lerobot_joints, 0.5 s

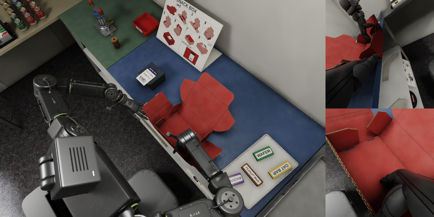R joints 75 29 -98 107 72 -66 65, 397 -9 892, -54 3 -84, 80 33 -50, 81, tips 13 -7 103, 17 88 105, 3 89 106, -10 91 102, -24 88 86. L joints 29 89 -62 121 108 -32 -53, 344 284 889, -2 -6 -100, -44 89 -5, 24, tips 47 -87 62, 22 -121 81, 4 -126 89, -15 -122 81, -34 -103 72. Torso joints 764. Base. Camera 234 -277 1979, 20 40 -90, 75 -65 -12
{"right_j1.pos": 75.0, "right_j2.pos": 29.4, "right_j3.pos": -98.0, "right_j4.pos": 107.0, "right_j5.pos": 71.9, "right_j6.pos": -66.0, "right_j7.pos": 65.5, "right_grip.pos": 100, "right_thumb_x.pos": 13.2, "right_thumb_y.pos": -6.7, "right_thumb_z.pos": 102.8, "right_index_x.pos": 17.2, "right_index_y.pos": 87.9, "right_index_z.pos": 104.6, "right_middle_x.pos": 3.2, "right_middle_y.pos": 88.8, "right_middle_z.pos": 105.5, "right_ring_x.pos": -10.0, "right_ring_y.pos": 91.4, "right_ring_z.pos": 102.1, "right_little_x.pos": -23.9, "right_little_y.pos": 88.2, "right_little_z.pos": 85.6, "left_j1.pos": 28.9, "left_j2.pos": 89.1, "left_j3.pos": -62.4, "left_j4.pos": 121.2, "left_j5.pos": 107.6, "left_j6.pos": -32.1, "left_j7.pos": -52.7, "left_grip.pos": 29, "left_thumb_x.pos": 46.7, "left_thumb_y.pos": -87.2, "left_thumb_z.pos": 62.1, "left_index_x.pos": 22.3, "left_index_y.pos": -120.7, "left_index_z.pos": 81.2, "left_middle_x.pos": 3.5, "left_middle_y.pos": -125.9, "left_middle_z.pos": 88.6, "left_ring_x.pos": -14.9, "left_ring_y.pos": -122.3, "left_ring_z.pos": 81.2, "left_little_x.pos": -33.6, "left_little_y.pos": -103.1, "left_little_z.pos": 71.7, "t1.pos": 764.3, "forward.pos": 0.0, "left.pos": 0.0, "turn_left.pos": 0.0}

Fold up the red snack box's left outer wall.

{"right_j1.pos": 74.1, "right_j2.pos": 29.1, "right_j3.pos": -98.0, "right_j4.pos": 105.1, "right_j5.pos": 74.3, "right_j6.pos": -65.5, "right_j7.pos": 63.0, "right_grip.pos": 99, "right_thumb_x.pos": 12.6, "right_thumb_y.pos": -5.9, "right_thumb_z.pos": 103.0, "right_index_x.pos": 17.2, "right_index_y.pos": 89.6, "right_index_z.pos": 104.6, "right_middle_x.pos": 3.3, "right_middle_y.pos": 89.3, "right_middle_z.pos": 105.8, "right_ring_x.pos": -11.1, "right_ring_y.pos": 100.3, "right_ring_z.pos": 98.6, "right_little_x.pos": -23.8, "right_little_y.pos": 88.3, "right_little_z.pos": 85.4, "left_j1.pos": 36.0, "left_j2.pos": 71.7, "left_j3.pos": -58.1, "left_j4.pos": 103.1, "left_j5.pos": 118.1, "left_j6.pos": -53.4, "left_j7.pos": -76.3, "left_grip.pos": 33, "left_thumb_x.pos": 47.5, "left_thumb_y.pos": -87.4, "left_thumb_z.pos": 62.3, "left_index_x.pos": 23.1, "left_index_y.pos": -120.3, "left_index_z.pos": 81.5, "left_middle_x.pos": 2.9, "left_middle_y.pos": -131.5, "left_middle_z.pos": 81.6, "left_ring_x.pos": -14.9, "left_ring_y.pos": -121.3, "left_ring_z.pos": 82.2, "left_little_x.pos": -33.7, "left_little_y.pos": -103.1, "left_little_z.pos": 71.6, "t1.pos": 763.6, "forward.pos": 0.0, "left.pos": 0.1, "turn_left.pos": 0.0}
